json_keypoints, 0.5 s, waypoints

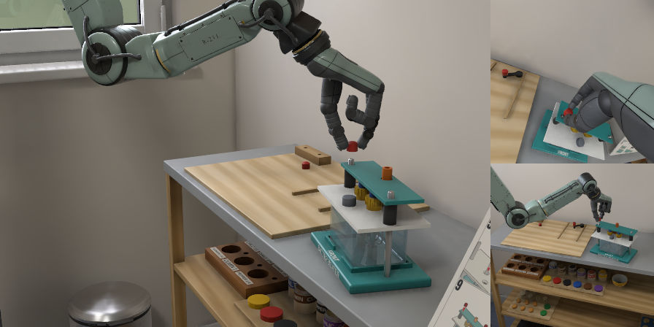R 548 -393 186, 2 -1 -100, 95 -30 2, 4, tips 19 40 148, 21 73 150, 8 54 76, -14 51 67. Camera 3 -1412 477, 31 91 -28, 94 -33 -1
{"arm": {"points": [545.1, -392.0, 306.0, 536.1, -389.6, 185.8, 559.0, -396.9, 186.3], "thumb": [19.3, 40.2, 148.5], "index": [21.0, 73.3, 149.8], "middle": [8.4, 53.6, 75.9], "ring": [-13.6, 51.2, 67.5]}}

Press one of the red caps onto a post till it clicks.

{"arm": {"points": [543.9, -391.8, 296.3, 536.9, -389.9, 176.1, 555.9, -396.0, 176.5], "thumb": [20.3, 48.9, 146.3], "index": [21.9, 65.1, 147.2], "middle": [8.4, 53.6, 75.8], "ring": [-13.5, 50.8, 68.1]}}
